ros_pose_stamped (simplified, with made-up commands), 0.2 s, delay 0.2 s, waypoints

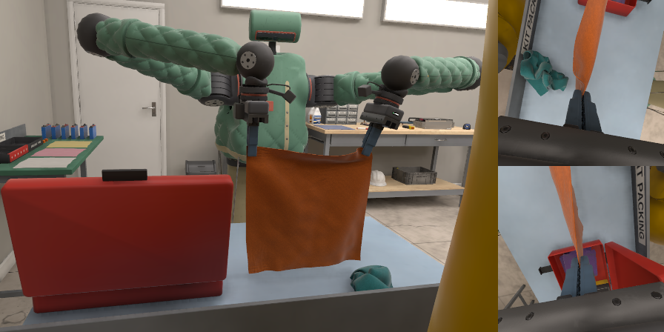R 767 -241 338, 0 0 -100, 100 -2 0, 2. L 772 60 339, 0 -34 -94, -100 1 0, 2. Base. Camera 1623 -450 504, -95 23 -22, 22 97 4
right_pose: {position: {x: 0.7669, y: -0.2411, z: 0.3381}, orientation: {x: -0.713, y: -0.701, z: 0.000, w: 0.002}}
right_gripper: {position: 0.0019}
left_pose: {position: {x: 0.7717, y: 0.0596, z: 0.3386}, orientation: {x: 0.692, y: -0.701, z: 0.121, w: 0.122}}
left_gripper: {position: 0.0020}
base: {forward: 0.0000, left: 0.0000, turn_left: 0.000}

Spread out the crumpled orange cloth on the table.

right_pose: {position: {x: 0.7571, y: -0.2388, z: 0.3181}, orientation: {x: -0.711, y: -0.703, z: -0.002, w: 0.000}}
right_gripper: {position: 0.0000}
left_pose: {position: {x: 0.7620, y: 0.0618, z: 0.3186}, orientation: {x: 0.690, y: -0.702, z: 0.125, w: 0.124}}
left_gripper: {position: 0.0002}
